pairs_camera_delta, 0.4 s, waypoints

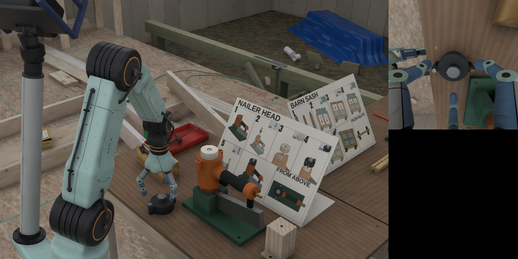R -108 197 1526, 0 88 48, 98 -11 19, 93, tips 0 -55 146, 47 27 146, -47 27 146. Base. Camera 971, -1 -88 -48

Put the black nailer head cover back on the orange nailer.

position x=+0 y=+42 z=+23 grip=+1 thumb thumb_x=+0 thumb_y=+0 thumb_z=+0 index index_x=+0 index_y=+0 index_z=+0 middle middle_x=+0 middle_y=+0 middle_z=+0 | base forward=+0 left=+0 turn_left=+0.0
